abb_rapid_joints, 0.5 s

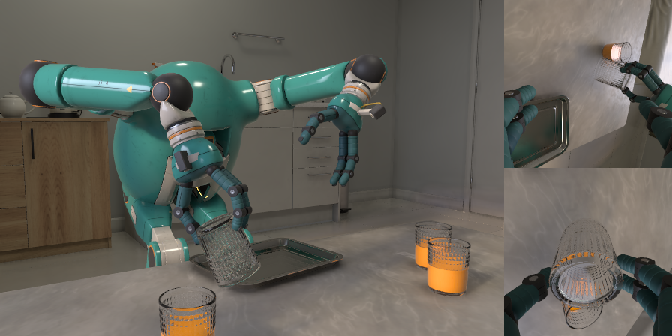R joints 117 70 -76 83 88 -62 5, 718 -217 163, 34 20 -92, 73 56 39, 63, tips 0 -43 146, 12 37 147, -12 37 147. L joints 135 59 -90 78 126 -49 136, 694 17 262, 18 -64 -75, 10 -74 66, 110, tips 0 64 146, 12 -63 147, -12 -63 147. Torso joints 157. Camera 1357 -525 336, -86 50 -11, 50 87 0
T_ROB_R: MoveAbsJ [117.1,70.0,-75.7,83.0,87.7,-61.7,4.5], vmax, fine, tool0;
T_ROB_R: g_MoveTo 63.2;
T_ROB_R: Set_thumb [0.0,-43.1,145.6];
T_ROB_R: Set_index [11.5,37.1,146.7];
T_ROB_R: Set_middle [-11.5,37.4,146.7];
T_ROB_L: MoveAbsJ [134.8,59.2,-90.0,77.7,125.8,-48.6,136.1], vmax, fine, tool0;
T_ROB_L: g_MoveTo 109.8;
T_ROB_L: Set_thumb [0.0,63.9,145.7];
T_ROB_L: Set_index [11.5,-63.0,146.8];
T_ROB_L: Set_middle [-11.5,-63.0,146.8];
Set_torso [156.5];

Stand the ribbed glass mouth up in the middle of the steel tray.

T_ROB_R: MoveAbsJ [109.8,73.6,-66.0,79.7,107.3,-50.9,-10.6], vmax, fine, tool0;
T_ROB_R: g_MoveTo 48.5;
T_ROB_R: Set_thumb [0.0,-20.6,141.7];
T_ROB_R: Set_index [11.5,18.8,143.6];
T_ROB_R: Set_middle [-11.5,19.1,143.6];
T_ROB_L: MoveAbsJ [125.8,56.9,-81.6,72.0,131.9,-41.3,127.2], vmax, fine, tool0;
T_ROB_L: g_MoveTo 109.4;
T_ROB_L: Set_thumb [0.0,64.1,145.6];
T_ROB_L: Set_index [11.5,-62.7,146.2];
T_ROB_L: Set_middle [-11.5,-62.7,146.2];
